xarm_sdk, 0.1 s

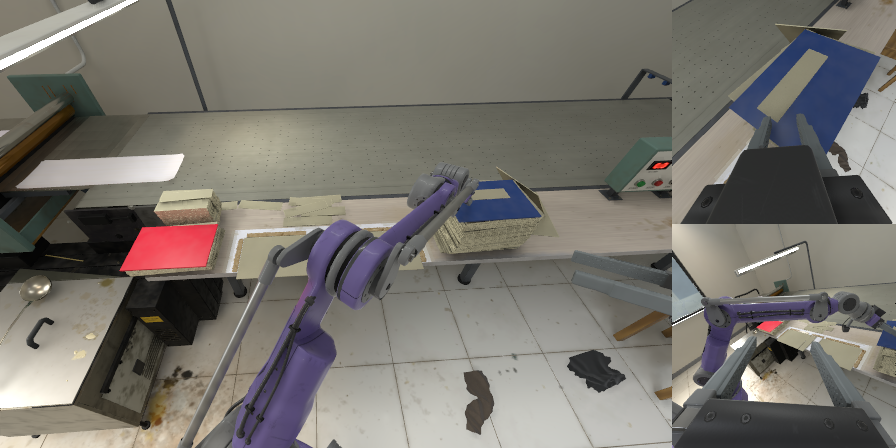R 420 -55 466, -9 97 -23, 91 -1 -41, 80. L 773 200 205, 70 -4 -71, -6 -100 0, 37. Camera 17 52 803, 51 45 -73, 66 -75 0
right.set_servo_cartesian([419.6, -55.4, 465.6, -119.4, -62.1, 31.6])
right.set_gripper_position(850)
left.set_servo_cartesian([773.0, 199.8, 205.2, -179.9, -44.8, -3.7])
left.set_gripper_position(388)

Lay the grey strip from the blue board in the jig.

right.set_servo_cartesian([419.9, -55.1, 465.4, -119.4, -62.1, 31.6])
left.set_servo_cartesian([780.4, 204.7, 205.2, -180.4, -45.2, -11.3])
left.set_gripper_position(660)
